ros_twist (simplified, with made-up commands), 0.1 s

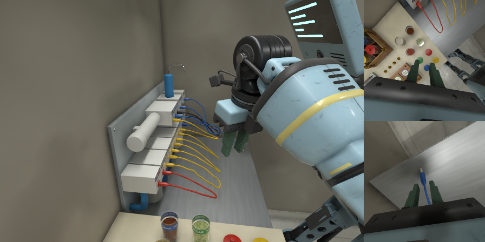R 318 -504 69, 9 -3 -100, 24 97 -1, 26. L 450 273 458, 15 -20 -97, -82 -57 -1, 26. Base. Camera 496 688 693, 15 -91 -38, -99 -15 -3

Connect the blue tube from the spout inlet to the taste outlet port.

right_twist: {linear: {x: -0.004, y: -0.008, z: -0.116}, angular: {x: 0.00, y: -0.10, z: 0.08}}
right_gripper: {position: 0.026}
left_twist: {linear: {x: 0.000, y: 0.000, z: 0.000}, angular: {x: 0.00, y: 0.00, z: 0.00}}
left_gripper: {position: 0.026}
cmd_vel: {linear: {x: 0.000, y: 0.000}, angular: {z: 0.00}}
